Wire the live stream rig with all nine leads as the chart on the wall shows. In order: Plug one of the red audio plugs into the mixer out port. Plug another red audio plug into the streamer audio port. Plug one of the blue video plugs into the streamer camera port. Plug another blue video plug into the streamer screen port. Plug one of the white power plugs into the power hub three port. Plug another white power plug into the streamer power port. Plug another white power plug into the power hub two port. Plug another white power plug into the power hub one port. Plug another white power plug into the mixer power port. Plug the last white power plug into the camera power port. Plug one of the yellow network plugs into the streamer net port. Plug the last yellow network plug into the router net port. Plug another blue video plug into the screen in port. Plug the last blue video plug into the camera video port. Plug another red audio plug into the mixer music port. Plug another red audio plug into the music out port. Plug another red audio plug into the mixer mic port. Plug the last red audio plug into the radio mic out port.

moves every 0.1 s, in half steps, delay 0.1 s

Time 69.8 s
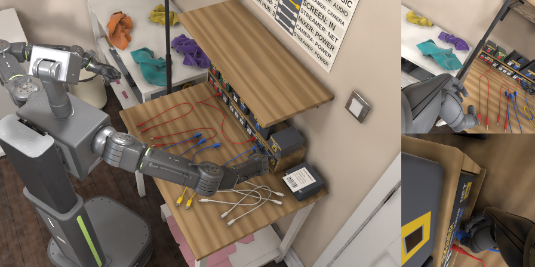C551 R573838501498512599510599488006t512531604i519550605m504548605r491536547l482535543e514777423 L416800560561547437451460423011t515477591i515444592m506464562r492466555l482468550e304763556

R510498509
R510500509
R512500508
hold
hold
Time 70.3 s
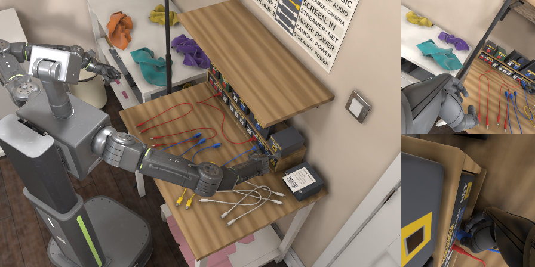C551 R573838501499512599510599488006t512531604i519550605m504548605r491536547l482535543e514778423 L416800559561547437451460423011t515477591i515444592m506464562r492466555l482468550e304763556

hold
hold
R509498505t506536478i497482492m499481489
R506498504t505530484i498486494m500485492
R503498501t503524489i497489496m500488494
R500498500t501520492i496492497m500490495
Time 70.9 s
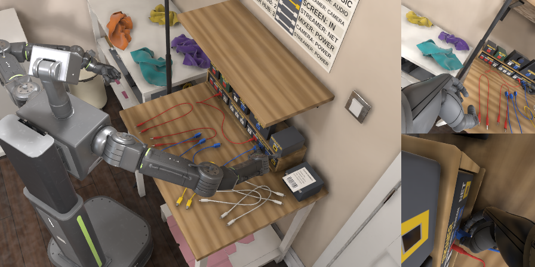C551 R573838501499512599510599488006t513530604i520550605m504548605r491536547l482535543e514778423 L416800560561547437451460423011t515477591i515444592m506464562r492466555l482468550e304763556

Rt502517493i499493497m500492496
Rt501515495i500494498
Rt501514495i500495498m499493497
Rt501512496
Rt500512496i499496499m500494498
hold
R499498498t500511497i500496499m500495498
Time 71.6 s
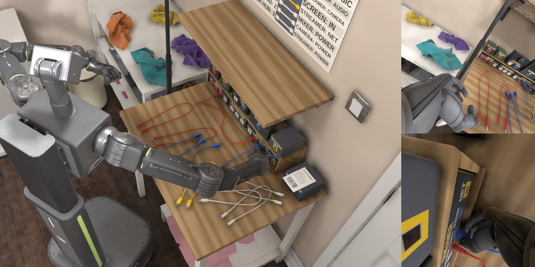C551 R573838501499512599511599489008t513529605i520551605m505548606r491536547l482535543e514777422 L417800560561547437451460423011t515477591i515444592m506464562r492466555l482468550e304763556

Rm500494497
hold
Rt499511496
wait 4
Ri499497499
R499498498497500499500t499505499i500498500m500497499
R500498500494500496500t500499500i501500500m500501500
R498496501485500491500i500501500
R498494501479500487500t500499500i500502500m500502500
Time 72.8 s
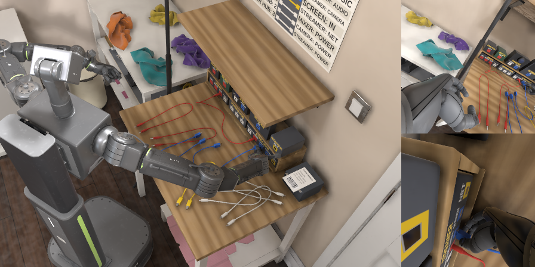C551 R573838501499513599512598487010t513528605i521551606m505549606r491536547l482535543e514776421 L417800560561547437451460423011t515477591i515444592m506464562r492466555l482468550e304763556

R497492499474500485500t500498500i500503500m500503500
R499490498471500484500t500497500i500504500m500503500
R498488496471500484500t500497500i500504500m500503500
R496486491471500484500i500504500
R490482478477500488500i500501500
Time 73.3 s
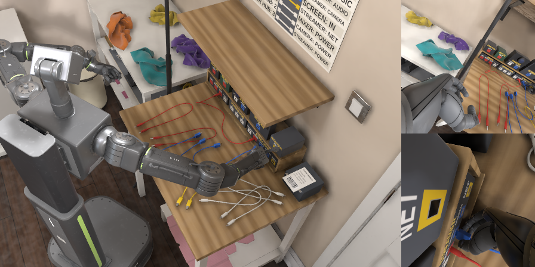C551 R573837501501531595521593470018t513525605i520556606m505553606r491536547l482535543e514772420 L417800560561547437451460423011t515477591i515444592m506464562r492466555l482468550e304763556

R485474465483500492500
R472464451i500498500
R464452446i500498500
R463452451i500498500m500501500r500500501l500499502
R470458465r500497503l501498503
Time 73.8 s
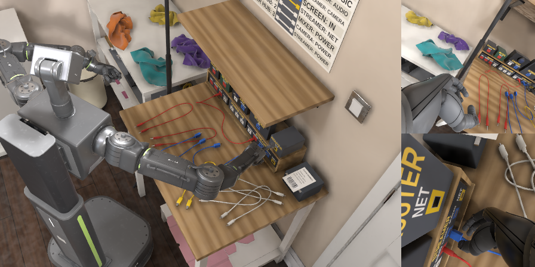C551 R569832493503539592525589461018t513524605i520555606m505554606r491536547l482535543e512766410 L417800560561547437451460423011t515477591i515444592m506464562r492466555l482468550e304763556

R480472480t499500500r500498505l500498504
Rr500499503
Rr500500502
Rr500500502l501500501
Rl501500501
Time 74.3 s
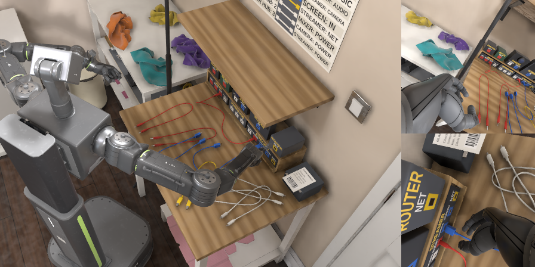C551 R566828490503539592525589461018t512524605i520555606m505555606r491534553l482533548e510764407 L417800560561547437451460423011t515477591i515444592m506464562r492466555l482468550e304763556

Rr500500502l501500501
R497498499499500498500m500500499l500500501
Rt500496501i499505501m500497497
Rt500486502i498516502m499487488r500500501
Rt500474500i496527500m499481472l500500501
Rt500471498i494528497m500485467r500500501
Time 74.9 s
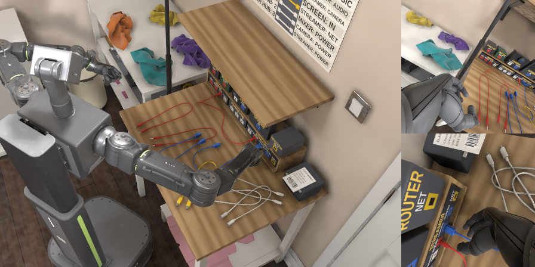C551 R566828490503540592526588461032t512511607i518570608m504541592r491534554l482533549e510764406 L417800560561547437451460423011t515477591i515444592m506464562r492466555l482468550e304763556

Rt501478496m501494473r500500501
Rt500488497i496509497
hold
Rm500501497
Rm500501497
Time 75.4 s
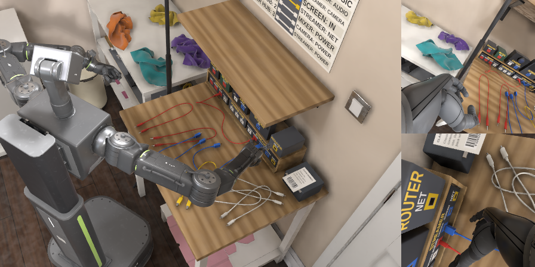C551 R566828490503540592526588461060t512490603i513589604m505536565r492534555l482533550e510764406 L417800560561547437451460423011t515477591i515444592m506464562r492466555l482468550e304763556

hold
R497498499t500504501i500496501
R496500500497500499500t500510500i500489498
R494504501495502498500t500514495i500483490
R489512505486504493500t500514488i500485487
R482520510478508490500t501511488i501490490
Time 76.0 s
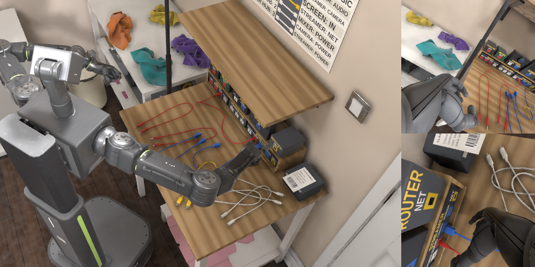C551 R566828490504541591526588459040t512502601i512573598m505536562r492534555l482533550e510764407 L417800560561547437451460423011t515477591i515444592m506464562r492466555l482468550e304763556

R485526515475510487500t501510492i501490496
R492530521475510487500t501511496i501490499
R502530525480508489500t501509499
R513530529486504493500i501495500
R516524528t501503500i501497500
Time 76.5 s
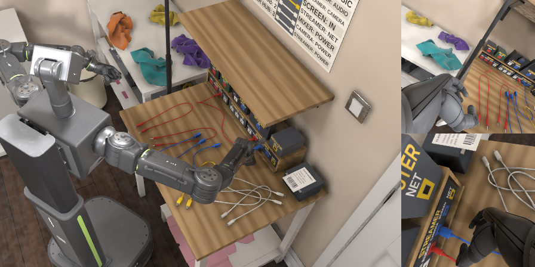C551 R565834493512554583530578445018t513518591i514559591m505536562r492534555l482533550e513767412 L417800560561547437451460423011t515477591i515444592m506464562r492466555l482468550e304763556

R516518521i500498500
R510510513t500502499
R505504507t500502500
Rt500501499i501497499m500500499
Rt500501500i500499500m500501500
